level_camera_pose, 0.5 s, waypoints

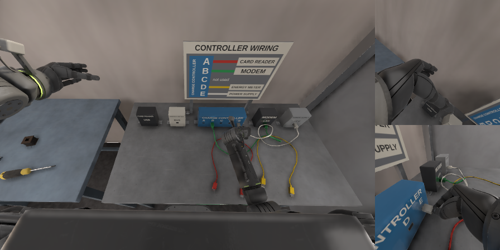R 288 614 414, 1 72 69, 100 0 -2, 0, tips 12 39 103, 13 47 106, 5 38 53, -8 36 47, -18 35 43. L -287 231 349, 65 44 62, 72 -11 -68, 81, tips 13 10 103, 18 -89 104, 3 -89 105, -11 -90 102, -24 -88 86. Base. Camera 664, 0 82 58, 100 0 0
R572653353501572569600500498000t500500500i500500500m500500500r500500500l500500500 L428558337565544562572489432081t500500500i500500500m500500500r500500500l500500500 B500500500

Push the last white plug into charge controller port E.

R571654356500572569600500499000t503517492i505475488 L428558338565545561572489432081
